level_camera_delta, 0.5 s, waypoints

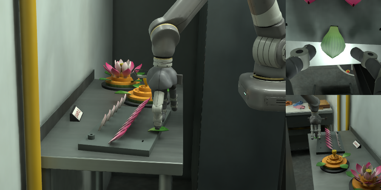R 68 460 1490, -1 100 0, 20 0 98, 61, tips 0 -43 175, 30 115 165, 0 41 178, -30 119 162. Base. Camera 527, 1 25 97, 100 -2 0

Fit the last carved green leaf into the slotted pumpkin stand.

R499524500500500500489t500505500i500509492m500493500r500506494 B500500500
